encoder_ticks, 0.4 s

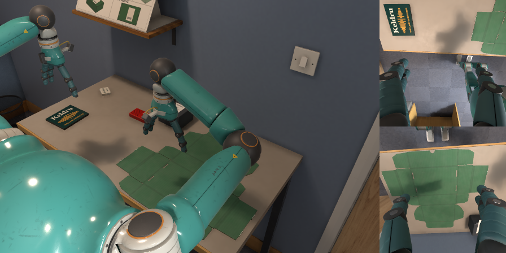R joints 111 28 -53 94 90 -111 -1, 437 45 227, 0 0 -100, 0 100 0, 126, tips 0 -75 146, 12 74 147, -12 74 147. L joints -1 103 54 106 -69 113 -61, 356 444 304, 0 -1 -100, 1 -100 1, 126, tips 0 75 145, 12 -74 147, -12 -74 147. Torso joints 405. Base. Camera -147 -479 871, 64 47 -61, 60 -80 2
3309,2369,1443,3116,3077,790,2039,126,0,-75,146,12,74,147,-12,74,147,2040,3217,2658,3258,1266,3328,1359,126,0,75,145,12,-74,147,-12,-74,147,405,0,0,2048

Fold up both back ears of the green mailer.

3309,2370,1444,3117,3078,790,2040,126,0,-75,146,12,74,147,-12,74,147,2117,3193,2569,3250,1265,3309,1372,126,0,75,145,12,-74,147,-12,-74,147,405,0,0,2048
